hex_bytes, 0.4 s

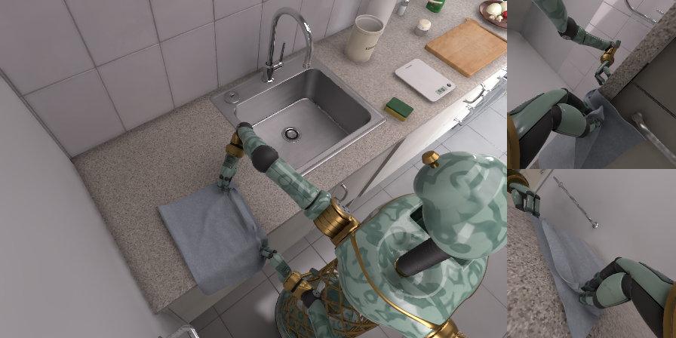R -47 940 495, -16 94 -31, -44 -35 -83, 0, tips 13 31 105, 19 41 105, 4 40 106. L 83 995 295, -56 64 52, 47 77 -44, 0, tips 15 -41 102, 19 -46 107, 4 -31 101. Camera 1867, 4 85 52, 100 -5 0

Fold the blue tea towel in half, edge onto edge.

7F47FB803800800800AF37F570882B7FA93D81F8028D58128027FD80980080080089F7DBA5489980F6138607EF67E82F
